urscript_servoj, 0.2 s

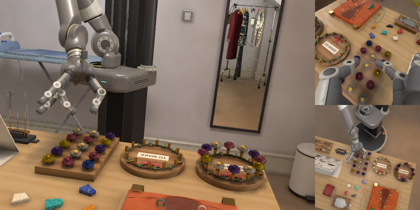R joints 47 27 73 143 2 -11 53, 474 263 157, 42 56 -72, 82 -58 2, 40, tips 0 -33 176, 30 121 160, 0 30 178, -30 121 160. Torso joints 706. Camera 1175 916 453, -84 -47 -28, -50 86 8
servoj([0.8225, 0.4724, 1.2704, 2.5007, 0.0404, -0.1851, 0.9205])
rq_move(188)
set_thumb([0.000, -0.033, 0.176])
set_index([0.030, 0.121, 0.160])
set_middle([0.000, 0.030, 0.178])
set_ring([-0.030, 0.121, 0.160])
set_torso([0.706])

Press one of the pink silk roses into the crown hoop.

servoj([0.8615, 0.4495, 1.3125, 2.4932, 0.0167, -0.1021, 0.9022])
rq_move(187)
set_thumb([0.000, -0.033, 0.175])
set_index([0.030, 0.124, 0.158])
set_middle([0.000, 0.031, 0.178])
set_ring([-0.030, 0.126, 0.156])
